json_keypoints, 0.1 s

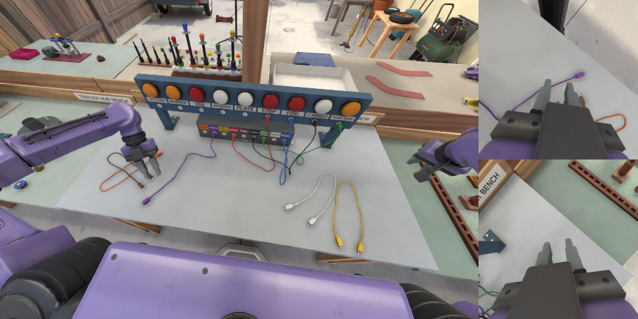R 471 -544 183, 39 -32 -86, -64 -77 0, 29. L 366 362 108, -45 -23 -86, -45 89 0, 29. Base. Head 7 56. Camera 121 9 625, 55 7 -83, 12 -99 0
{"right": {"points": [424.8, -505.2, 287.1, 487.0, -524.7, 183.4, 455.5, -562.5, 183.2]}, "left": {"points": [419.1, 389.3, 211.3, 354.4, 383.7, 107.4, 376.6, 339.7, 107.6]}, "base": [0.0, 0.0, 0.000], "head": [0.123, 0.979]}

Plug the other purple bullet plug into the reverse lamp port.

{"right": {"points": [424.8, -505.3, 287.0, 487.0, -524.8, 183.3, 455.5, -562.6, 183.2]}, "left": {"points": [404.4, 388.2, 205.2, 340.1, 397.5, 101.4, 351.7, 349.6, 101.6]}, "base": [0.1, 0.0, 0.000]}
